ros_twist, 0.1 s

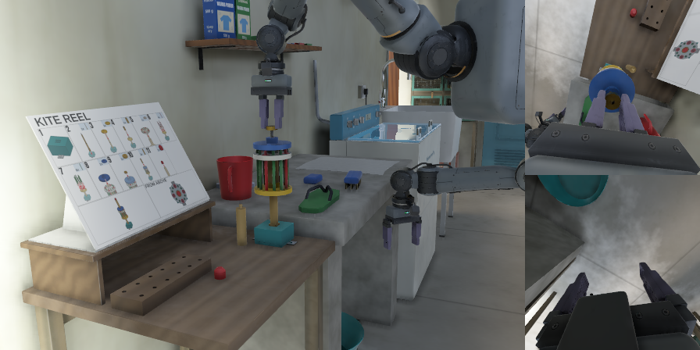R 388 51 598, 0 0 -100, 0 -100 0, 94. L 288 518 1017, -6 5 -100, 61 79 0, 27. Base. Camera -897 925 1147, 93 -30 -21, -31 -95 -3

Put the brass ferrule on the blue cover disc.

right_twist: {linear: {x: 0.000, y: 0.000, z: 0.000}, angular: {x: 0.00, y: 0.00, z: 0.00}}
right_gripper: {position: 0.094}
left_twist: {linear: {x: -0.003, y: 0.000, z: -0.013}, angular: {x: 0.00, y: 0.00, z: 0.00}}
left_gripper: {position: 0.000}
cmd_vel: {linear: {x: 0.000, y: 0.000}, angular: {z: 0.00}}
